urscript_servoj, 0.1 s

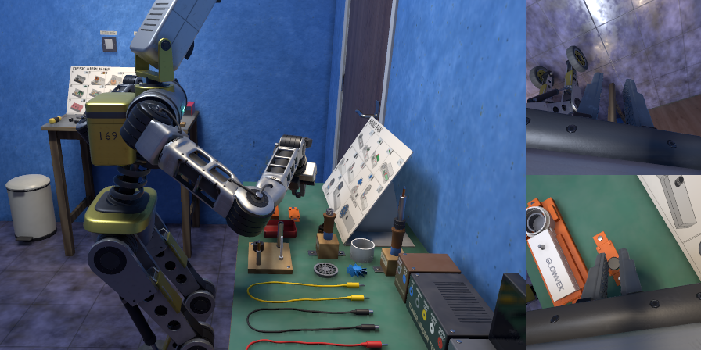R joints 56 31 -64 109 -116 69 -1, 440 7 86, 22 55 -81, 93 -36 1, 15. L joints -63 9 103 113 -109 115 75, -118 534 113, 0 0 -100, 65 76 0, 27. Torso joints 378. Base. Camera 217 -1203 570, 9 94 -33, 100 -9 2
servoj([0.9700, 0.5415, -1.1142, 1.9062, -2.0193, 1.1998, -0.0214]) # right
rq_move(220) # right
servoj([-1.1064, 0.1546, 1.8009, 1.9800, -1.9018, 2.0099, 1.3048]) # left
rq_move(193) # left
set_torso([0.378])
set_base([0.000, 0.000, 0.0000])

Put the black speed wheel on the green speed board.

servoj([0.9945, 0.4837, -1.1342, 1.9170, -1.9470, 1.2262, -0.1076]) # right
rq_move(232) # right
set_base([0.000, 0.000, -0.0001])
